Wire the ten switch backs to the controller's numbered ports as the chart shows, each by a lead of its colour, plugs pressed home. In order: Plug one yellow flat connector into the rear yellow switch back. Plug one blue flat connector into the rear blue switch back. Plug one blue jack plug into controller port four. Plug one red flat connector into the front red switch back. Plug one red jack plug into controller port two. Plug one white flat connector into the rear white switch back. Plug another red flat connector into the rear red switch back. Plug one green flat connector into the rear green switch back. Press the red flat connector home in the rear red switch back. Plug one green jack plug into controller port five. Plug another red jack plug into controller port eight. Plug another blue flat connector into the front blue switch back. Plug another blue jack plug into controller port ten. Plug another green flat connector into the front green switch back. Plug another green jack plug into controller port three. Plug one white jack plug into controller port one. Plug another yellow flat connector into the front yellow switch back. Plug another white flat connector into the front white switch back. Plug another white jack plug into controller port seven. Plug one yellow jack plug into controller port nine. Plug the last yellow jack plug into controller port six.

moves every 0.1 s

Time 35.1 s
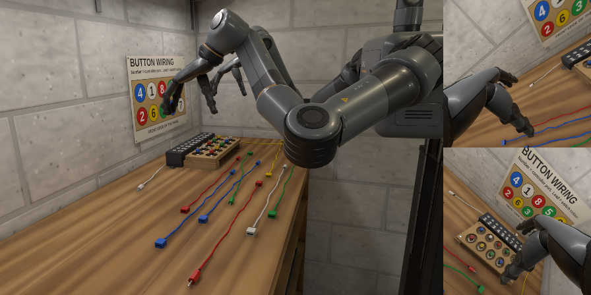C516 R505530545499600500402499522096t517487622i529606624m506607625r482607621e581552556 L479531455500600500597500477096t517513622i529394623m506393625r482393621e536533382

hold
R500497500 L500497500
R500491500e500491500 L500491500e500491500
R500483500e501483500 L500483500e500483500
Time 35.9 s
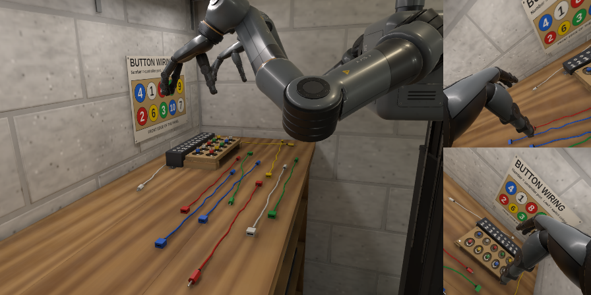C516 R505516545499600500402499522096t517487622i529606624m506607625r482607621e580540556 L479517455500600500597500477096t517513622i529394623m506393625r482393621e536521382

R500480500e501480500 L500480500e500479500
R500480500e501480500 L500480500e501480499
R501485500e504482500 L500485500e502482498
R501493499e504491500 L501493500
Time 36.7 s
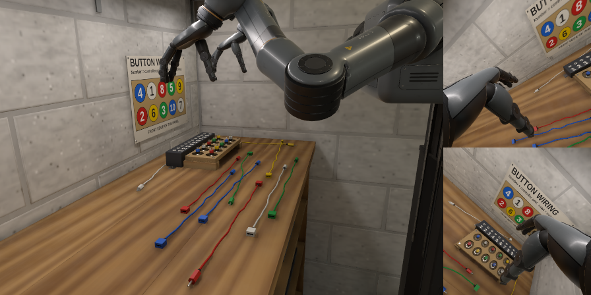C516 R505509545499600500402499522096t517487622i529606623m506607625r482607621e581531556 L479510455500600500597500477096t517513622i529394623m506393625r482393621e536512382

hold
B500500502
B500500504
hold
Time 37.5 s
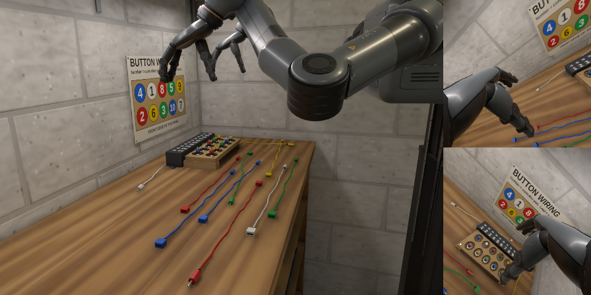C516 R503509543499600500402499521096t517487622i529606623m506607625r482607621e580531556 L479510453500600500598500478096t517513622i529394623m506393625r482393621e537512380

B500500507
B500500508
B500500510
B500500510
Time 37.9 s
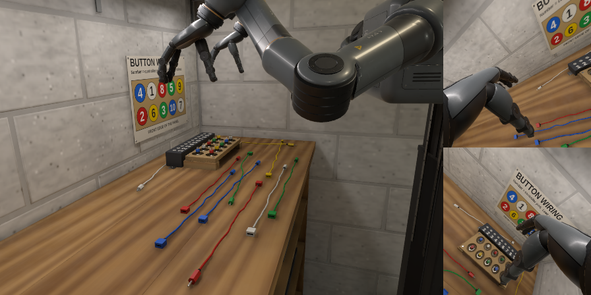C516 R501509540499600500402499518096t517487622i529606623m506607625r482607621e578531554 L479510449500600500598500481096t517513622i529394623m506393625r482393621e539512378

B500500512
B500500513
B500500514
B500500515
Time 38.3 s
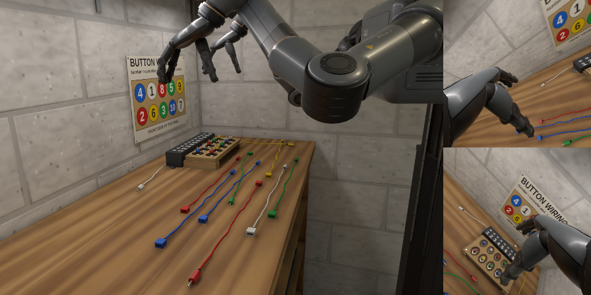C516 R498509535499600500401499514096t517487622i529606623m506607625r482607621e574531552 L480510444500600500599500485096t517513622i529394623m506393625r482393621e542512375

B500500516
B500500516
B500500516
B500500517
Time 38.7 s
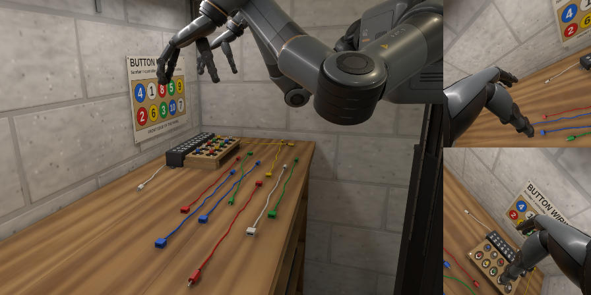C516 R495509528499600500400499509096t517487622i529606623m506607625r482607621e570531550 L481510436500600500599500490096t517513622i529394623m506393625r482393621e547512371

B500500518
B500500518
B500500518
B500500518
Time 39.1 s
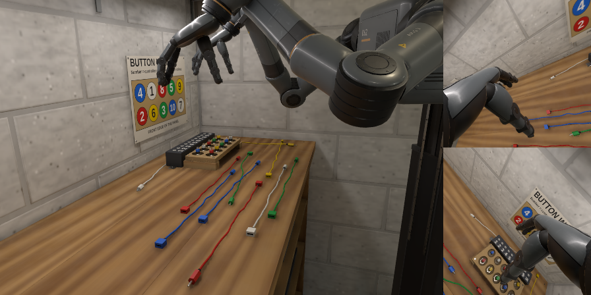C516 R492509521499600500400499505096t517487622i529606623m506607625r482607621e565531546 L482510429500600500600500494096t517513622i529394623m506393625r482393621e552512366

B500500517
B500500517
B500500516
B500500516
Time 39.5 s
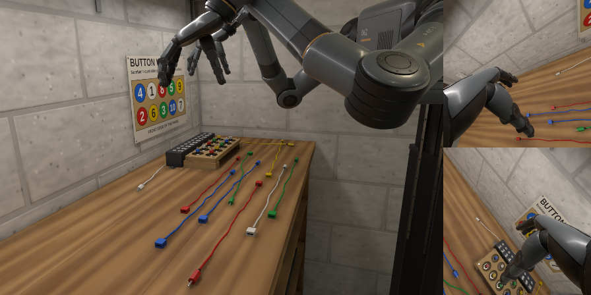C516 R488509513499600500400499499096t517487622i529606623m506607625r482607621e561531543 L484510421500600500600500500096t517513622i529394623m506393625r482393621e556512362

B500500515
B500500514
B500500513
B500500512
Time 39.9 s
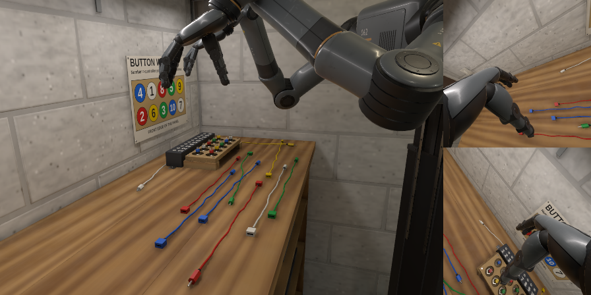C516 R486509507499600500400499495096t517487622i529606623m506607625r482607621e557531540 L486510414500600501600500504096t517513622i529394623m506393625r482393621e561512359

B500500511
B500500510
B500500508
B500500507
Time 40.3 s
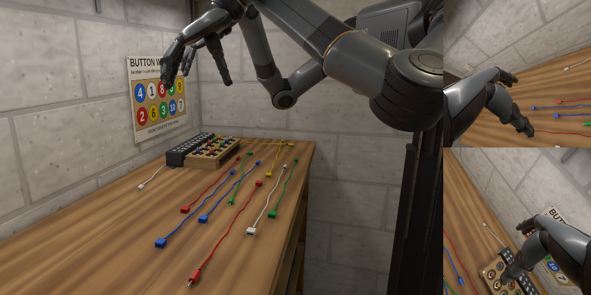C516 R485509504499600500400499492096t517487622i529606623m506607625r482607621e555531537 L487510411500600501600500507096t517513622i529394623m506393625r482393621e564512357

B500500505
B500500504
hold
hold
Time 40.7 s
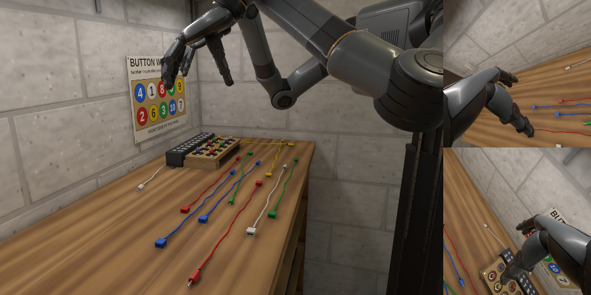C516 R484509502499600500400499491096t517487622i529606623m506607625r482607621e554531536 L488510409500600500600500508096t517513622i529394623m506393625r482393621e565512356

hold
hold
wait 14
B500500502
B498500511
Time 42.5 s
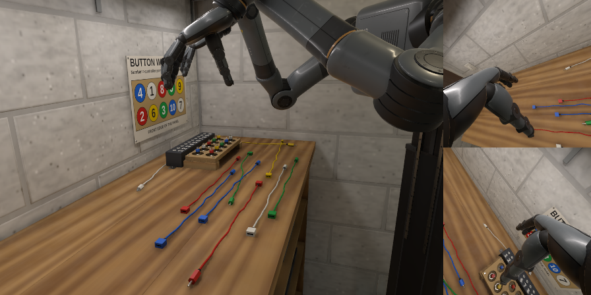C516 R484509502499600500400499491096t517487622i529606623m506607625r482607621e554531536 L488510409500600500600500508096t517513622i529394623m506393625r482393621e565512356

B494500527
R501499498 B490500546
L503499496 B487499559
R503498496 B485499566
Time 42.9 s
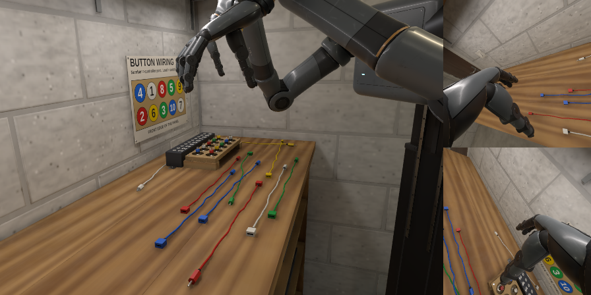C516 R484509481499600500403499477096t517487622i529606623m506607625r482607621e549531527 L501510390500600500597500522096t517513622i529394623m506393625r482393621e581512350

B485499565
B487499559
B489499547
B492500531
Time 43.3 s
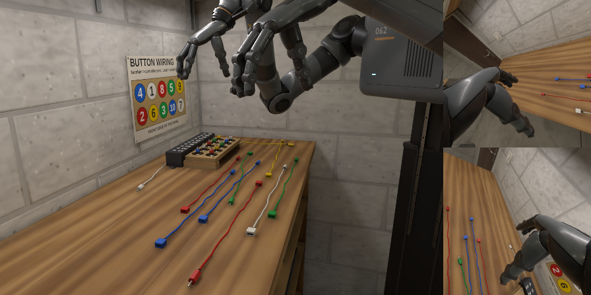C516 R489509458499600500408499461096t517487622i529606623m506607625r482607621e544531513 L520510370500600501593500538096t517513622i529394623m506393625r482393621e608512344

R498501502 L498500502 B497500513
R498501503 L498500503
hold
hold
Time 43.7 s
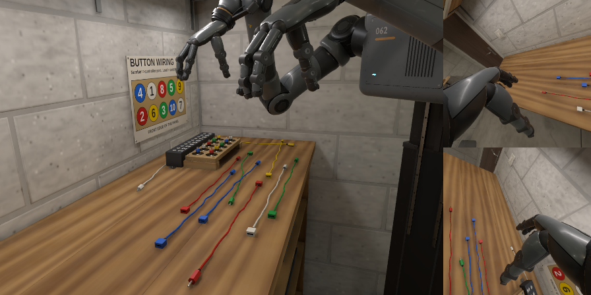C516 R488509457499600500408499460096t517487622i529606623m506607625r482607621e544531511 L521510370500600501592500539096t517513622i529394623m506393625r482393621e611512344

R501499500
hold
hold
hold
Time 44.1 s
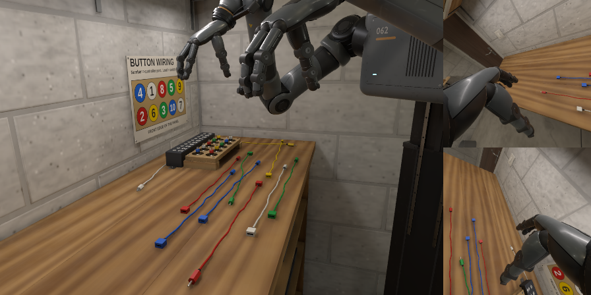C516 R489509457499600500408499460096t517487622i529606623m506607625r482607621e544531511 L521510370500600501592500539096t517513622i529394623m506393625r482393621e611512344

hold
Rm500499500
Rm500488501r501494501
Rm500457489r503467498
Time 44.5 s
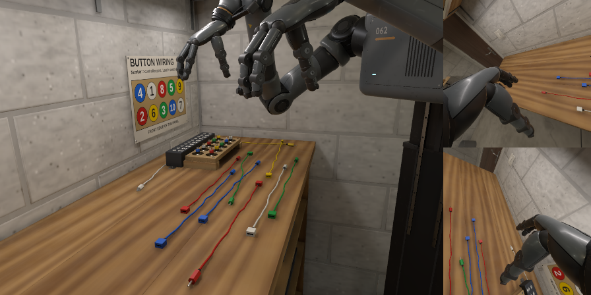C516 R488509457499600500408499460096t517487622i529606623m506603625r482605621e544531511 L521510370500600500592500539096t517513622i529394623m506393625r482393621e611512344

Ri500499500m500442465r505439475
Rm500457456r504446454
Rm500481467r502472452
Rr500493474
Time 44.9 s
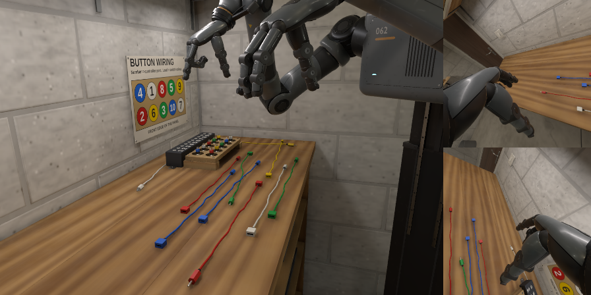C516 R488509457499600500408499460071t517487622i529605624m506544581r487541574e544531511 L521510370500600500592500539096t517513622i529394623m506393625r482393621e611512344

Rm500498493
Rm500500495r500500495
R500502501499500501500t500505501i499490501m500500497
R498506501498501504500t500510502i499485502
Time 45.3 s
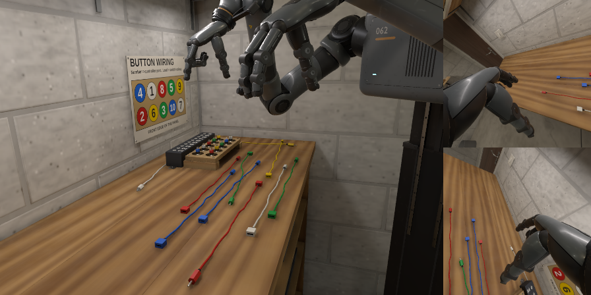C516 R488509457498600499408498460064t517490623i528598625m506544575r487540567e544532511 L521510370500600501592500539096t517513622i529394623m506393625r482393621e611512344

R496513503497502508500t500511501i499485501
R494521505495503514500t500512500i499487500
R491530507492504520500t500512500i499489500
R489537509491505524500t500513500i499489500
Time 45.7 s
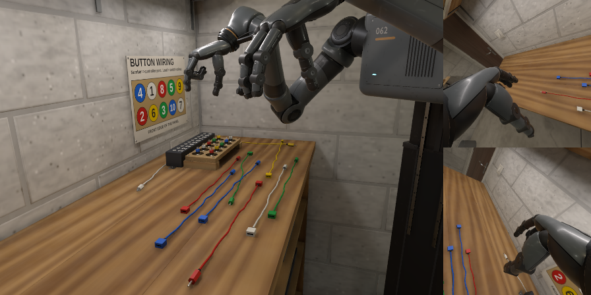C516 R484520459475596490410473466040t517506623i527581625m506544575r487540567e555541520 L521510370500600501592500539096t517513622i529394623m506393625r482393621e611512344

R489539514491507524500t500513500i499488500
R491537520492511520500t500511500i499488500
R493532529493516513500t500509500i500494500
R495526539493520505500t500508500i500494500
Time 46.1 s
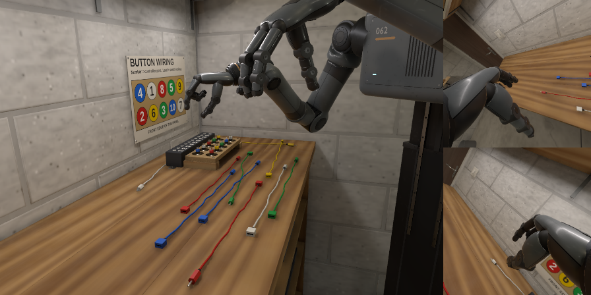C516 R480534469450586487415449487021t517519624i526569625m506544575r487540567e579551529 L521510370500600501592500539096t517513622i529394623m506393625r482393621e611512344

R496520549493524498500t500509500
R497516556492527494500t500503499i499492498m500500499
R497514559491528492500t500499500i500499500m500501500
R498513559490529492500t500501500i500499500m500501500
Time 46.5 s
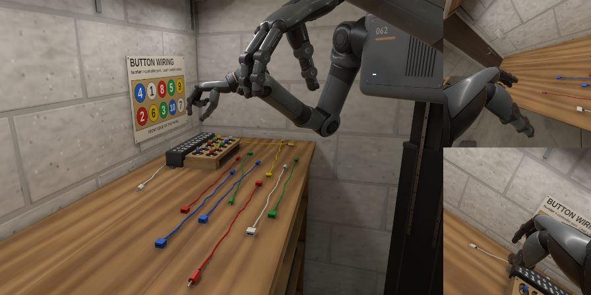C516 R478540493454589495414457527015t517523623i525564625m506544575r487540567e589555525 L521510370500600501592500539096t517513622i529394623m506393625r482393621e611512344

R499513560489529494500t500510498i499492498m500500499r500500498e504503489
R499514560488529495500t500501500i500502500m500499500r500500501e501502491
R499513560488529496500t500500501r500500501e498502490
R499513560487529498500m500500501e495501491
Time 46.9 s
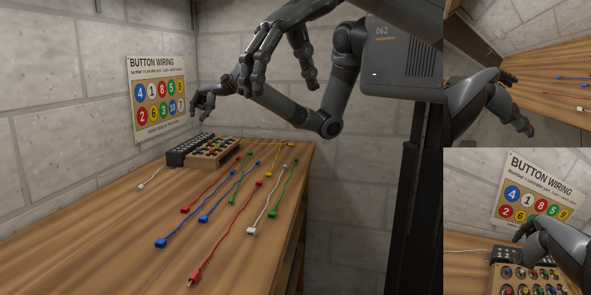C516 R478546519458591496431471567012t517526624i525565625m506543575r487540567e590556520 L521510370500600501592500539096t517513622i529394623m506393625r482393621e611512344

R499514560487529499500e493499499
R499514560487529501500e492497507
R499513560488529503500e490497505
R500513560488529504500e488498499
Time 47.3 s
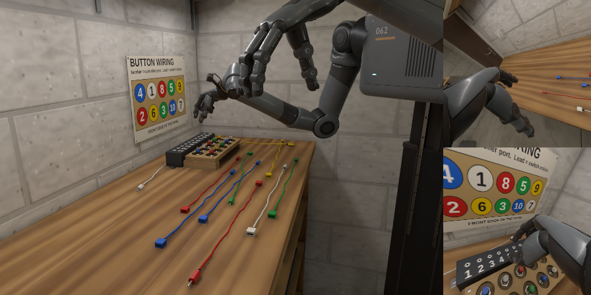C516 R477551542455589496461484591012t517526624i525566625m506544575r487540567e587555521 L521510370500600501592500539096t517513622i529394623m506393625r482393621e611512344

R500513559489529505500e486497497
R500513558490529506500e484496498
R500514558490529508500e482495499
R500514558491529509500e481494501
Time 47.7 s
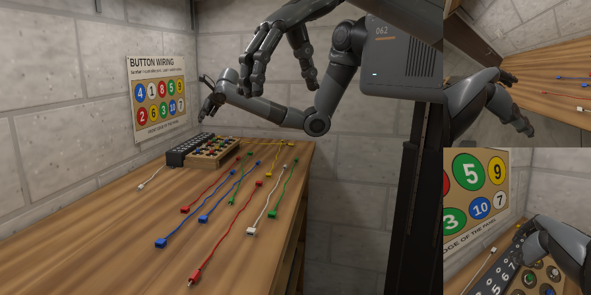C516 R476556568447585502504499600012t517526624i525566625m506544575r487540567e581554521 L521510370500600501592500539096t517513622i529394623m506393625r482393621e611512344

R500514557493528510500e479492504
R500515556494528510500e479491506
R499517552495525510500
R499520547497520508500
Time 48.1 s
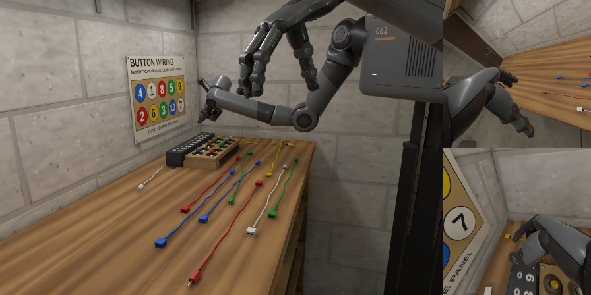C516 R476564595438576519544514589012t517526624i525566625m506544575r487540567e572550523 L521510370500600501592500539096t517513622i529394623m506393625r482393621e611512344

R499525540499515506500
R499528532499508504500
R499529526500504502500
R500527520
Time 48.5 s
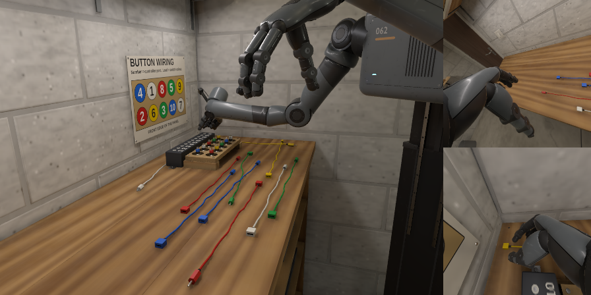C516 R475576609437574525553517583012t517526624i525566625m506544575r487540567e568547528 L521510370500600501592500539096t517513622i529394623m506393625r482393621e611512344

R500521514
R499514509
R499508505
hold
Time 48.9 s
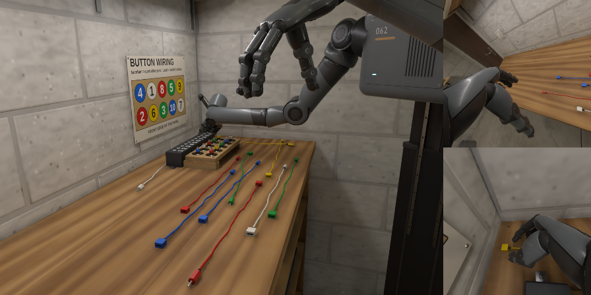C516 R475581613437573525553517583012t517526624i525566625m506544575r487540567e567545530 L521510370500600501592500539096t517513622i529394623m506393625r482393621e611512344

hold
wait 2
R498502502500499500500
R495504505500498500500
R491507508500497500500
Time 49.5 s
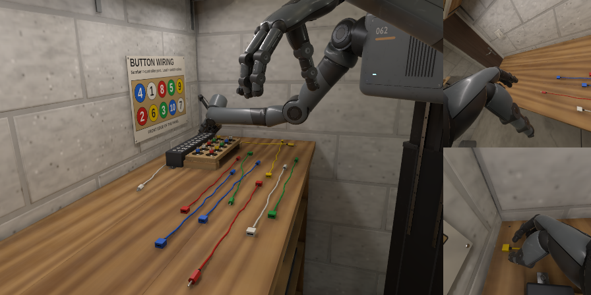C516 R475582613437573525552517584012t517526624i525566625m506544575r487540567e566544531 L521510370500600501592500539096t517513622i529394623m506393625r482393621e611512344

R489510511499496500500
R489510511499497500500
R492510509500497500500
R495510505
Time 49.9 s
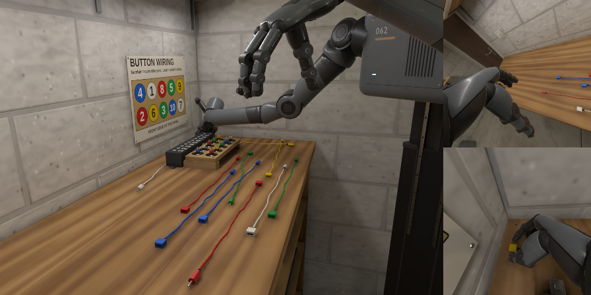C516 R470586618436574521548517586012t517526624i525566625m506544575r487540567e561539535 L521510370500600500592500539096t517513622i529394623m506393625r482393621e611512344

R499509502
R500506500
R500506499
hold
